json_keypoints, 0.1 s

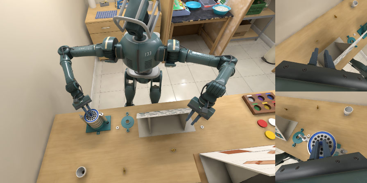R 468 -290 189, 47 46 -75, 71 -71 1, 12. L 486 326 319, 39 -29 -87, -60 -80 0, 20. Base. Camera 775 129 983, -55 -13 -83, -16 99 -6
{"right": {"points": [411.7, -345.7, 278.9, 457.0, -279.0, 188.6, 479.6, -301.5, 188.9]}, "left": {"points": [439.2, 361.1, 423.8, 473.7, 309.9, 319.0, 497.7, 342.2, 318.8]}, "base": [0.0, 0.0, 0.000]}

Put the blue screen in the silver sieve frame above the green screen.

{"right": {"points": [411.6, -345.8, 275.6, 461.1, -283.3, 185.4, 475.3, -297.4, 185.6]}, "base": [0.0, -0.1, 0.000]}
